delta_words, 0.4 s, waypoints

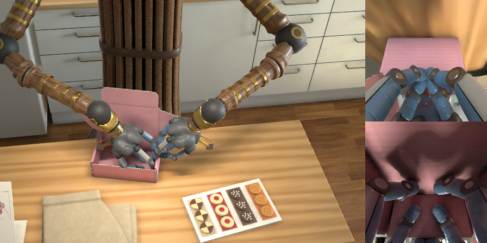R -58 1482 1245, 57 82 -5, 64 -41 65, 41, tips 0 -30 179, 30 0 179, -1 31 179, -31 2 179. L -8 1418 1240, -59 81 5, 51 42 -75, 1, tips 0 10 179, 9 -1 179, -1 -11 180, -11 0 180. Base. Camera 2365, 3 71 70, 100 -5 0

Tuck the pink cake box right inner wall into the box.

R right 4 down 1 cw 1 tipleft 1 open 5t500499500i500500500m497504501r497503501 L left 6 down 8 away 1 tipnear 1 tipright 7 close 1t500483490i476501485m501525484r526500483 B500500500
